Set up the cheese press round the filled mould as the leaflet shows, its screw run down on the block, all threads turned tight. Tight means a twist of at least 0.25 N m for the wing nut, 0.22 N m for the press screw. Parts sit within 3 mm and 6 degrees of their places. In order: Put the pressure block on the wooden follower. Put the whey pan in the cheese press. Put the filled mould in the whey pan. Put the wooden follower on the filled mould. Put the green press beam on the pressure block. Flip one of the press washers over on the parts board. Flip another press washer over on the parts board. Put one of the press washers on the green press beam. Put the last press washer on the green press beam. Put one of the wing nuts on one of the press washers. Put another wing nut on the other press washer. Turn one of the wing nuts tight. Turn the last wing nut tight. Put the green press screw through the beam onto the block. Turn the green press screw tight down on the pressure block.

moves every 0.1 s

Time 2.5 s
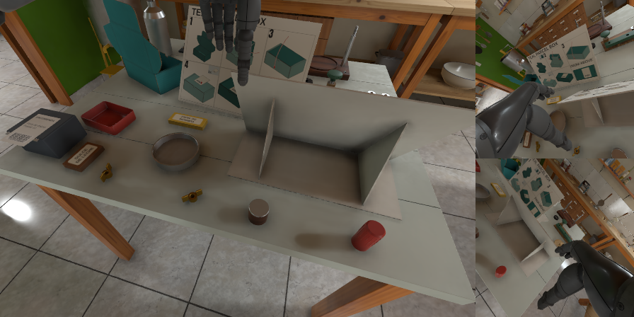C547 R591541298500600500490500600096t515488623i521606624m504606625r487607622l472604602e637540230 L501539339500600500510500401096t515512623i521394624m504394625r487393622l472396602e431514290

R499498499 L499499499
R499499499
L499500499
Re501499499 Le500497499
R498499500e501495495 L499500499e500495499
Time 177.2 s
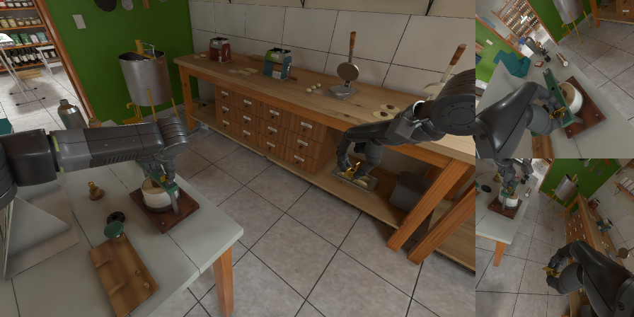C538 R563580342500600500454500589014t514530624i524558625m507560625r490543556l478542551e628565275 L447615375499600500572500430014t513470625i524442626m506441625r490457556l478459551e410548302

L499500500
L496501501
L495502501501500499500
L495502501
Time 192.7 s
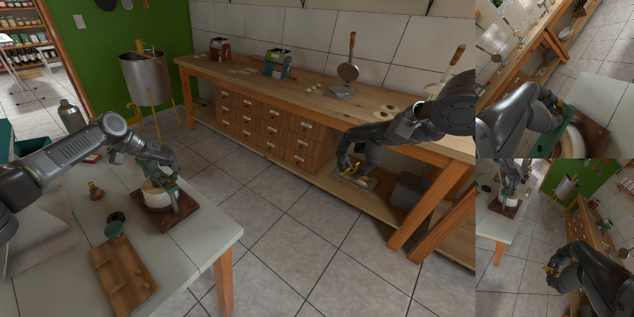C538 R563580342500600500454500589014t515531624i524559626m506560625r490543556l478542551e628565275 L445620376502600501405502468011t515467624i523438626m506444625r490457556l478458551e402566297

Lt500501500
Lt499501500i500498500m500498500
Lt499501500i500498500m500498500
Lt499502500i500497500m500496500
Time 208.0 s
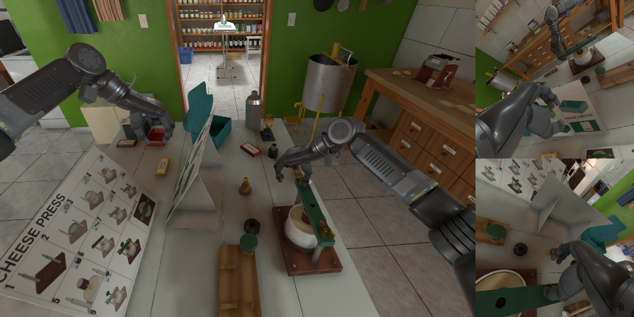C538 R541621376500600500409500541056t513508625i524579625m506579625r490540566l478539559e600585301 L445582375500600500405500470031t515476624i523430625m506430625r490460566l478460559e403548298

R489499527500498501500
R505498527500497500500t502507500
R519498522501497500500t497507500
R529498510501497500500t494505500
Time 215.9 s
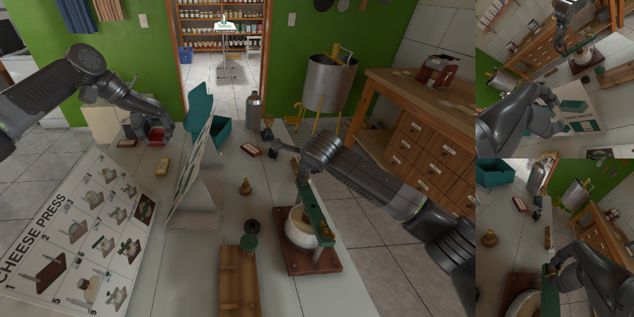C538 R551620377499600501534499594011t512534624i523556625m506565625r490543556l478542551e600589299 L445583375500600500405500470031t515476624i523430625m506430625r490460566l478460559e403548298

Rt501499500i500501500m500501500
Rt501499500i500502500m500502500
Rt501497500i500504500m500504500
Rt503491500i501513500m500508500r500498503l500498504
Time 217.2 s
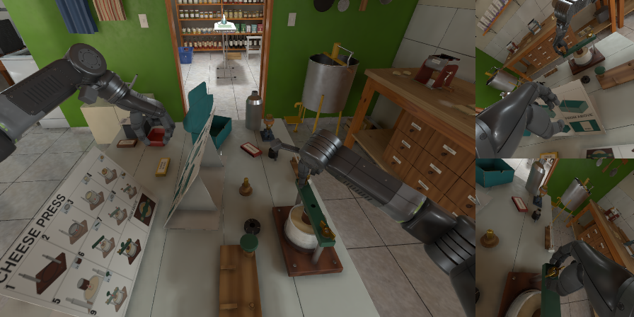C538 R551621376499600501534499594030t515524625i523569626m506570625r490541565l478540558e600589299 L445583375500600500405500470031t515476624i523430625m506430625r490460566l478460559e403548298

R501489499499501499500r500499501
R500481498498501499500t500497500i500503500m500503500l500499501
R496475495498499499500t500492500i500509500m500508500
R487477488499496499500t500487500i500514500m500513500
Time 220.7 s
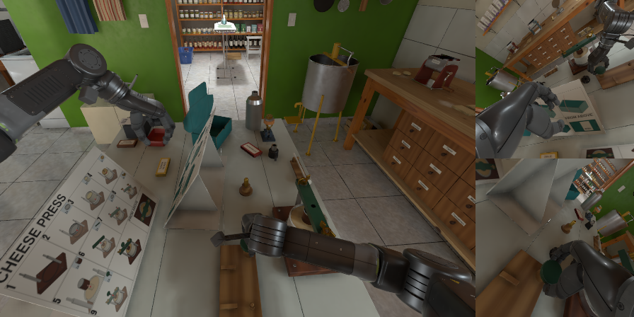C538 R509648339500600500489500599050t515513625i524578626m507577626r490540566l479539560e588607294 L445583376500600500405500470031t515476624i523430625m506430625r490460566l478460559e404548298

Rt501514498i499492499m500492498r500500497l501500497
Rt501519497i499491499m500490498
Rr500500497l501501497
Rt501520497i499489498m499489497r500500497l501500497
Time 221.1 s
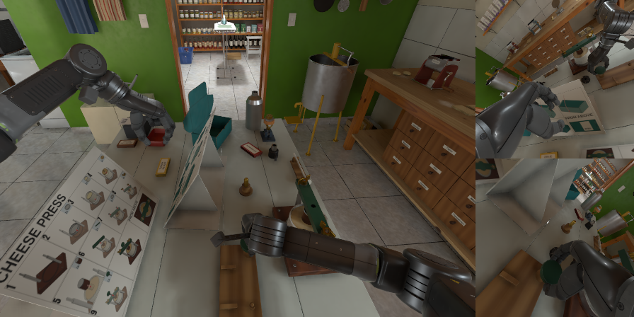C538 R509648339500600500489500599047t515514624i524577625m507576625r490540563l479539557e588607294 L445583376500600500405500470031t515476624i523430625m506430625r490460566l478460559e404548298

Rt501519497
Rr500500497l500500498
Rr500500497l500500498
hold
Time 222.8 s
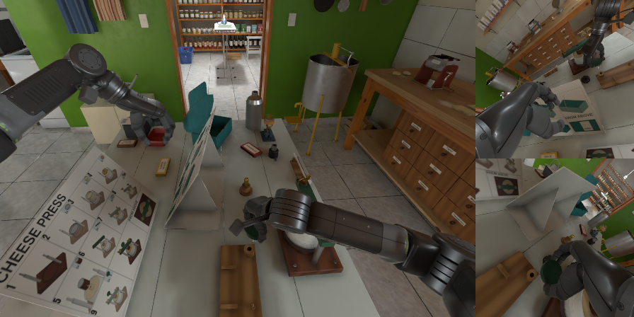C538 R514631340501600500460500592047t515514624i524576625m506576625r490543556l478542551e597598296 L445583376500600500405500470031t515476624i523430625m506430625r490460566l478460559e404548298

R527471507500466500500
R527475507499465500500
R527477508499465501500
R526477509500465501500
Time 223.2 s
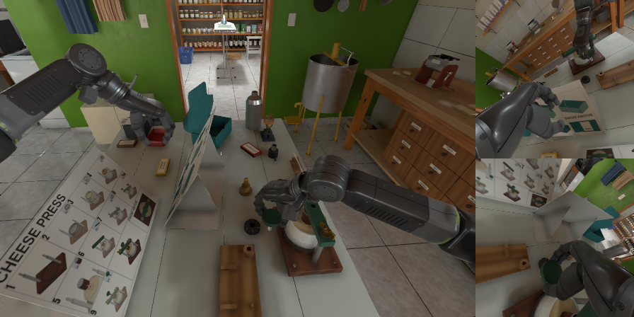C538 R524622344501600500422501562047t515514624i524576625m506576625r490543556l478542551e610584293 L445583376500600500405500470031t515476624i523430625m506430625r490460566l478460559e403548298

R526478508500466501500
R526479507500466500500
R526479507500465500500
R525478508500465501500
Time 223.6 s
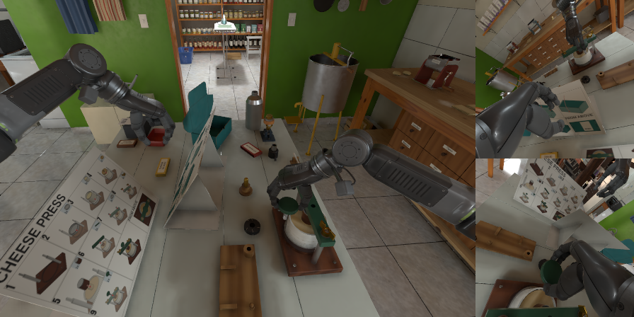C538 R535614347500600500402500519047t515514624i524576625m506576625r490543556l478542551e614578292 L445583376500600500405500470031t515476624i523430625m506430625r490460566l478460559e403548298

R526478507500465500500
R527478507500465500500
R529479508500465499500
R530481509500466499500
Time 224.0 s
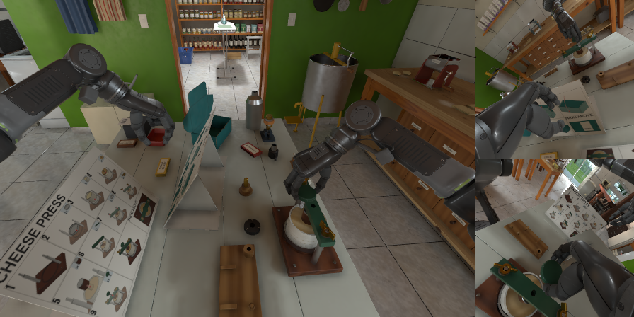C538 R546606351500600501404500472047t515514624i524576625m506576625r490543556l478542551e610575297 L445583375500600500405500470031t515476624i523430625m506430625r490460566l478460559e403548298

R531485509500468499500
R524497506499476499500
R514508502499484499500
R506510500
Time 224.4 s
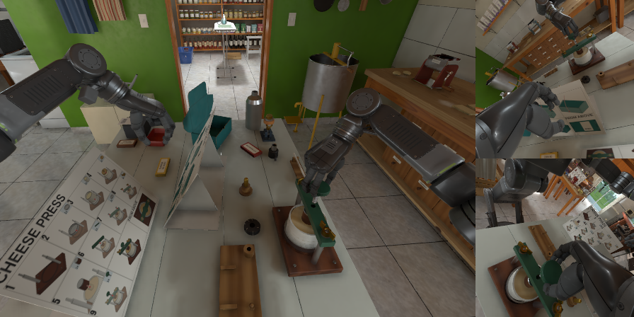C538 R555606353499600500417499444047t515514624i524576625m506576625r490543556l478542551e604573302 L445583375500600500405500470031t515476624i523430625m506430625r490460566l478460559e403548297

R501504499500497499500
hold
hold
hold
hold
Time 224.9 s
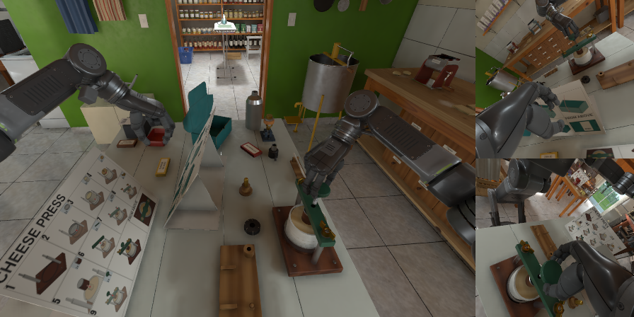C538 R555606353500600500418500443047t515514624i524576625m506576625r490543556l478542551e604573303 L445583375500600500405500470031t515476624i523430625m506430625r490460566l478460559e403548297

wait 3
R499500499
R498502500
R497503501501500500500
R498504500
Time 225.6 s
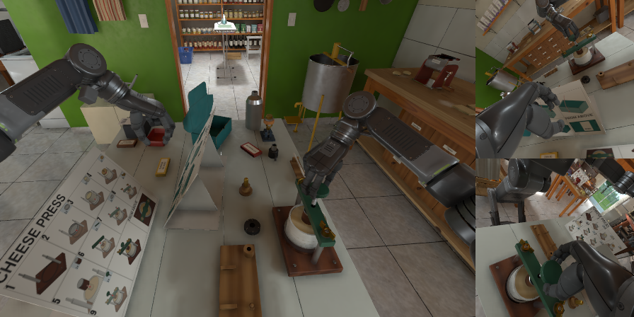C538 R554607354500600500418500443047t515514624i524576625m506576625r490543556l478542551e603574303 L445583375500600500405500470031t515476624i523430625m506430625r490460566l478460559e403548298

R499504499
R500505499
R500504499
R500503499
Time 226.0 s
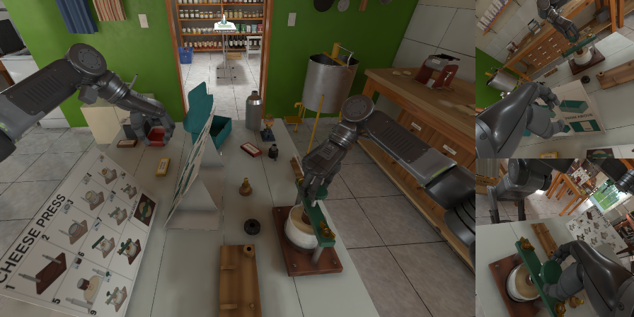C538 R554610354500600501418500443047t515514624i524576625m506576625r490543556l478542551e603575303 L445583375500600500405500470031t515476624i523430625m506430625r490460566l478460559e403548298

R499501499
R500498499
hold
R500498500
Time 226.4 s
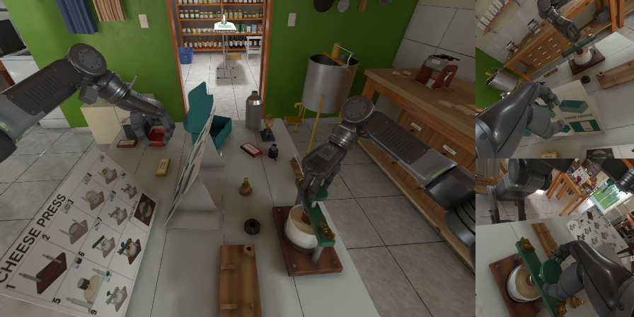C538 R554610354500600501418501443047t516515624i524577625m506576625r490543556l478542551e603575303 L445583376500600500405500470031t515476624i523430625m506430625r490460566l478460559e403548298

hold
Rt498518497i498488498m501489497
hold
R500499500500509500500
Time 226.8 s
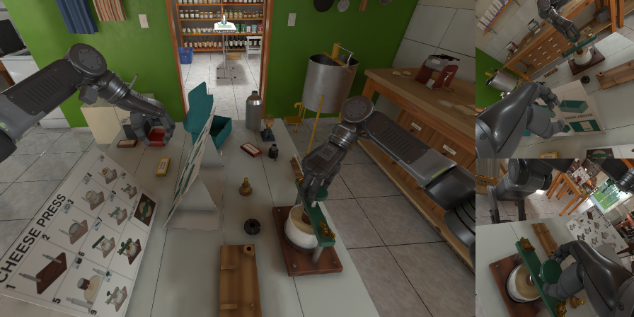C538 R554610354500600501418501443047t515515624i524577625m506576625r490543556l478542551e603575303 L445583376500600500405500470031t515476624i523430625m506430625r490460566l478460559e403548298

R500500500500528500500
R500501500500543500500
R501501500500550501500
R501500500501552501500
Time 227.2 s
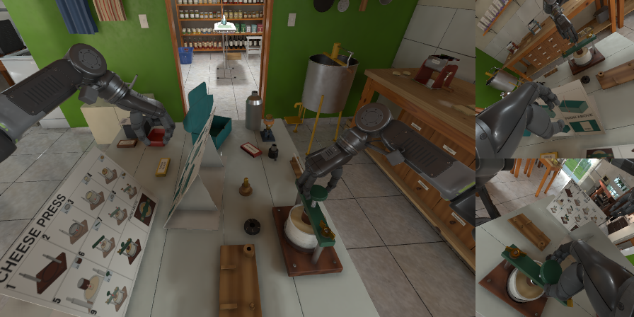C538 R554610354501600500401501489047t514514624i524577625m507576625r490543556l478542551e613576294 L445582376500600500405500470031t515476624i523430625m506430625r490460566l478460559e403548298

R501500500501552501500
R500500500501551501500t502519497
R500500500500551501500
R500501499500551501500
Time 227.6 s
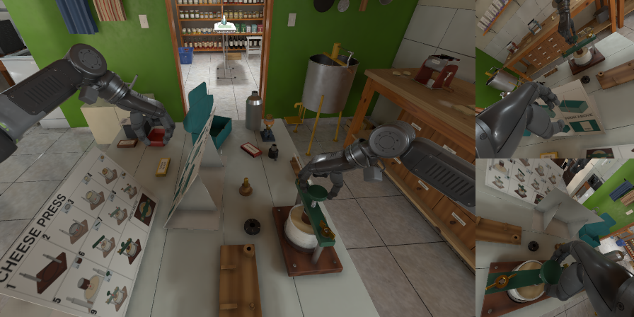C538 R554610354501600500418501557047t513514624i524576625m507576625r490543556l478542551e622575283 L445583376500600500405500470031t515476624i523430625m506430625r490460566l478460559e403548298

R500501499501550501500
R499500498501551501500
R499500499500551500500
R499501499500551500500
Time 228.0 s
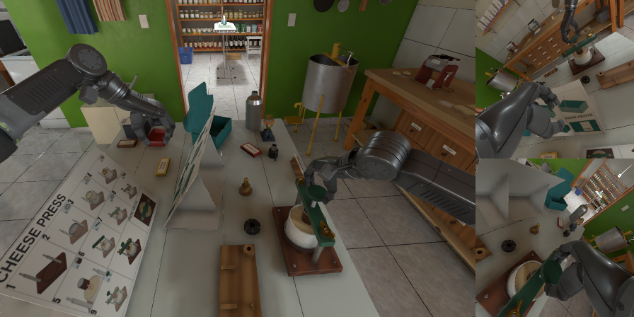C538 R554610354500600500474500597047t512514624i524576625m507576625r490543556l478542551e622575282 L445583376500600500405500470031t515476624i523430625m506430625r490460566l478460559e403548298

R499500499501552500500t504519497
R499500499501552500500
R499501499500552500500
R498501499500551500500
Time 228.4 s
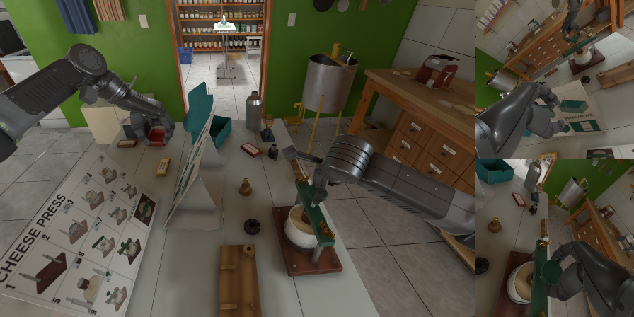C538 R555611354499600501543500590047t513514624i523576625m507575625r490543556l478542551e611581294 L445583376500600500405500470031t515476624i523430625m506430625r490460566l478460559e403548298

R496501498499551500500t505520497
R496501498499550500500
R499500498499551499500t508519498m500488497
R499499499499551499500
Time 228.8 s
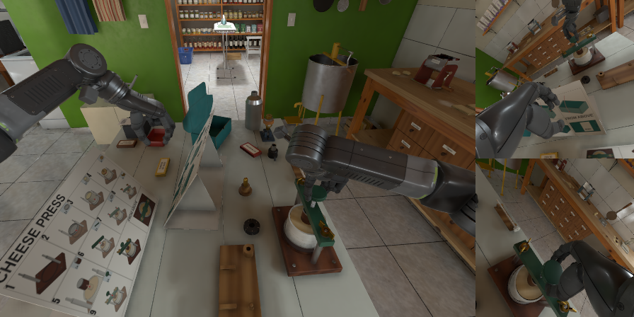C538 R554611354499600501591500541047t512515624i523576625m507576625r490543556l478542551e600564307 L445582376500600500405500470031t515476624i523430625m506430625r490460566l478460559e403548298

R498499499499538499500
R498499500500518500500
R498499500500505500500
hold
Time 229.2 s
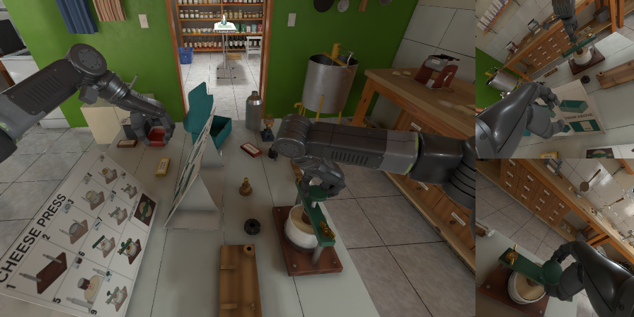C538 R555611354500600501600500508047t513515624i523577625m506577625r490543556l478542551e595555311 L445583376500600500405500470031t515476624i523430625m506430625r490460566l478460559e404548298

hold
R498498501499475500500t505512499i499492499m500492498e511480493 Le501501500
R498497501498450500500t501503500i500498500m500498500e525474483
R498497501499437500500t500499500i500501500m500501500
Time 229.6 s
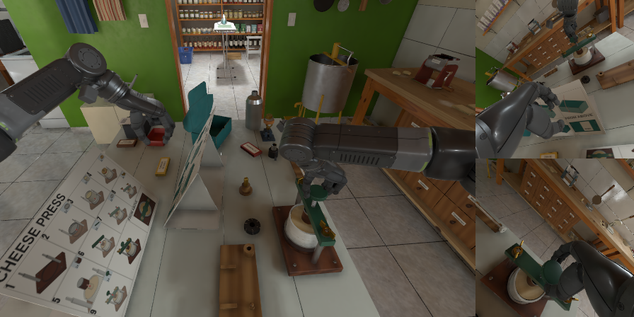C538 R555610354500600500593500538048t513514624i523577625m506577625r490543556l478542551e599549308 L445582376500600500405500470031t515476624i523430625m506430625r490460566l478460559e404548298

R498498500499435500500t500499500i500502500m500502500e541494468
R499499499500435500500t500498500i500502500m500501500
R500499498500436500500t499498500i500503500m500502500
R501498497500440500500t499498500i500503500e537505459
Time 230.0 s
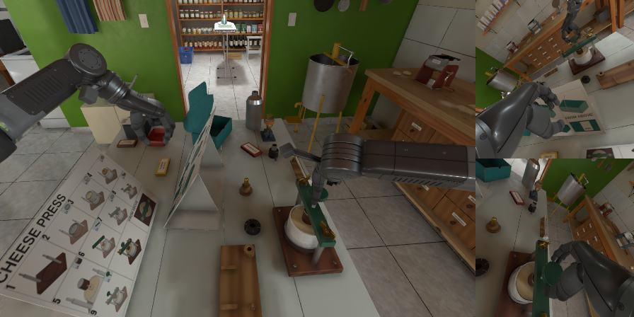C538 R554610354500600499528501596053t514511624i523579625m506579626r490543556l478542551e616549293 L445583376500600500405500470031t515476624i523430625m506430625r490460566l478460559e403548298

R501498497500446501500
R501498499500450501500m500502500r500500501l500500501
R500499500501456501500t501501500r500498504l500498504e511500483
R499498500501459501500r500499503l501497504
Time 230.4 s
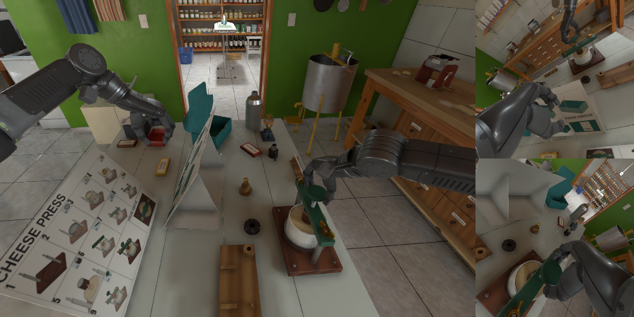C538 R554610354501600499460501591056t513510624i523581625m506581626r490542557l478541552e624550283 L445582376500600500405500470031t515476624i523430625m506430625r490460566l478460559e403548298

R500498500500461501500i501501500r500498506l500499504
R500498499500461501500t501501500l500500502
R500499499500461501500r500499505l500500502
R499499499500460501500r500500502
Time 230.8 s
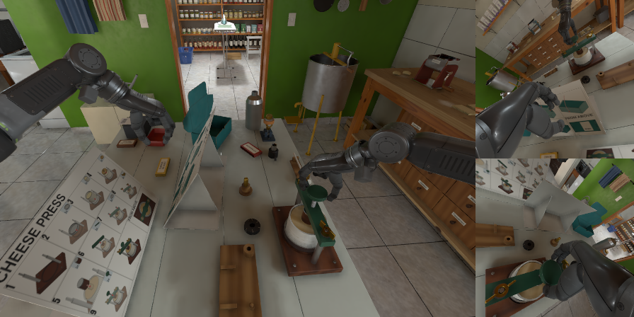C538 R554610354500600499418501558056t514511624i524582625m506582625r490540563l478540556e624551283 L445582376500600500405500470031t515476624i523430625m506430625r490460566l478460559e403548298

R499499499500456500500r500500502l501500502
R499499499500451500500
R499499499500445500500l500500502
R499499499500440501500r500500501
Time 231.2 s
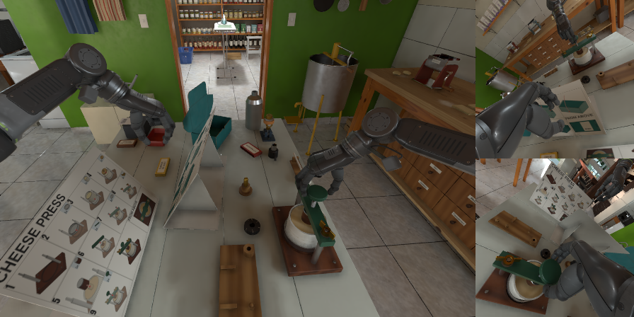C538 R554610354500600499400500495056t515511624i524582625m506582625r490540565l479540558e617555293 L445582376500600500405500470031t515476624i523430625m506430625r490460566l478460559e403548298

R498499499500436500500e454503543
R498499499500436500500l501500501
R499498498501436499500t500505500i500495500m500495500e450497536
R500499498500436499500
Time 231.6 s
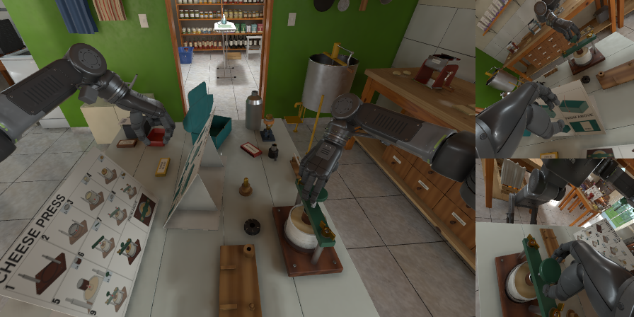C538 R554610354499600500440499420054t515512624i524581625m506581626r490540566l479539559e599556308 L445582375500600500405500470031t515476624i523430625m506430625r490460566l478460559e403548297

R500498498500462499500t500505500i499500500m500495500
R501498499500509498500t500501500i500499500m500499500e503500498
R503499499500547498500t501508499i499495500m500497499r500500499l500500499
R504500499500563499500t502516498i499491499m500493498r500500497l500500497e544499472
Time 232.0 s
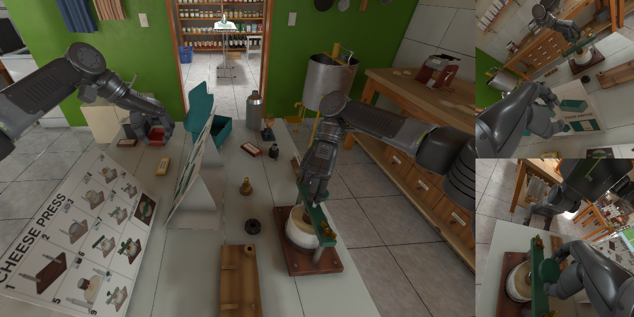C538 R554610354500600500444500417049t514515624i524580626m506577625r490540566l479540559e599556308 L445582375500600500405500470031t515476624i523430625m506430625r490460566l478460559e404548297

R502500499500565500500t503520496i499490498m500491497e548498464
R501499498500565499500r500500497
R500499498500563500500t504520496i499488498m500490497r500500497l501500498
R500499498500558500500m500490498l501501498e534493462
